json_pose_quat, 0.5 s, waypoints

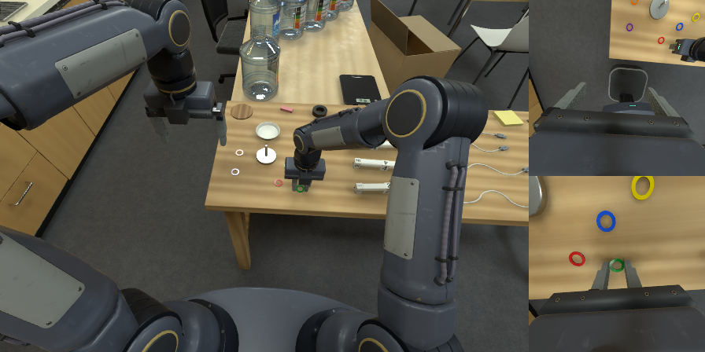R 495 -84 12, 0 0 -100, 0 -100 0, 27. L 412 171 308, 0 0 -100, 0 -100 0, 110. Camera 45 5 698, 58 3 -82, 6 -100 0
{"right": {"position": [0.495, -0.084, 0.012], "rotation": [0.002, -1.000, -0.001, 0.001], "gripper": 0.027}, "left": {"position": [0.412, 0.171, 0.308], "rotation": [0.000, 1.000, 0.000, -0.001], "gripper": 0.110}}

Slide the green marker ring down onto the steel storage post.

{"right": {"position": [0.504, -0.077, 0.060], "rotation": [0.002, -1.000, -0.001, 0.002], "gripper": 0.024}}
